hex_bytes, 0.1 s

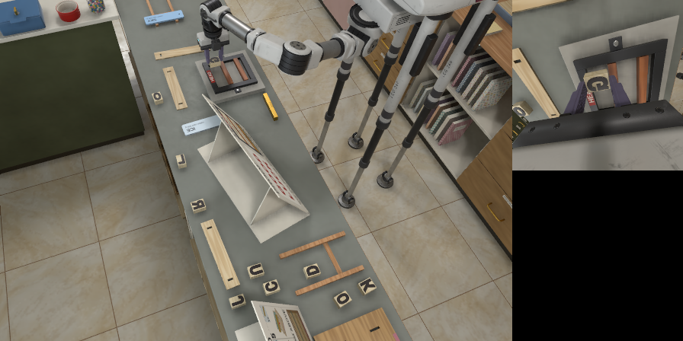R -118 1133 1231, -1 100 1, 93 0 37, 41. Base. Camera 1212, 3 84 53, 100 -4 0

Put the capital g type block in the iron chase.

80580480D800800800ACE800800800
